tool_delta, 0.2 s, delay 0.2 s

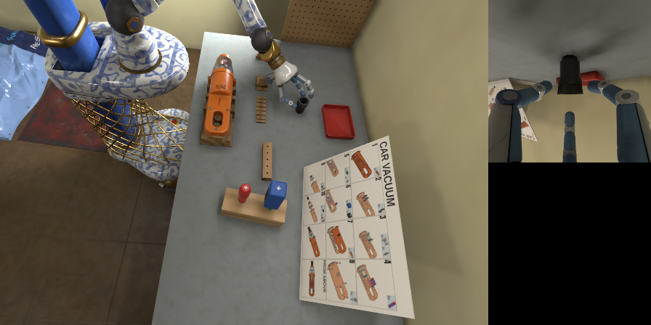R 280 727 635, 68 57 -46, 72 -42 55, 63, tips 0 -39 147, 34 20 147, -34 20 146. Base. Camera 1582, 8 90 44, 100 -8 0

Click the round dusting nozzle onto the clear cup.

R488504482505500485486t500505500i495496499m505497499 B500500500
